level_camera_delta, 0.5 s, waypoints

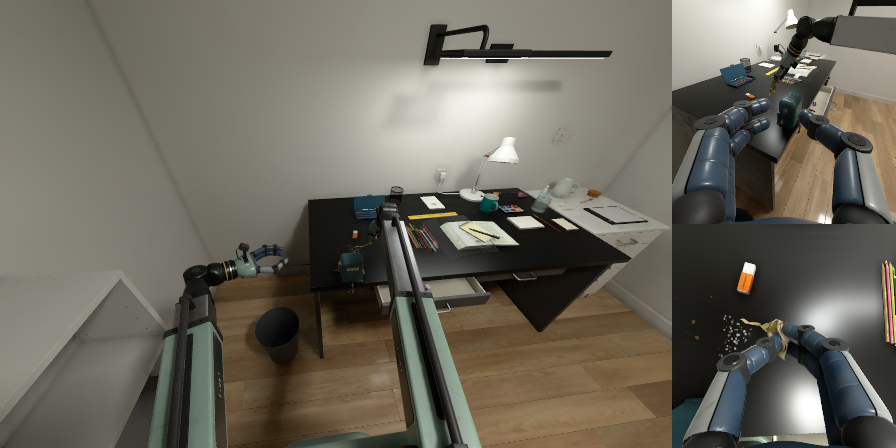R 189 670 825, -1 86 51, 99 -6 14, 0, tips 0 -7 146, 12 6 148, -12 5 147. L -183 538 544, 82 17 54, 55 0 -84, 30, tips 0 24 146, 12 -23 146, -12 -23 146. Camera 1535, 0 60 80, 100 0 0

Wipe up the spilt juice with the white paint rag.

R514432490493504497500t500512494i500490495m500491496 L500500500500500500501t500501500i500500500m500500500
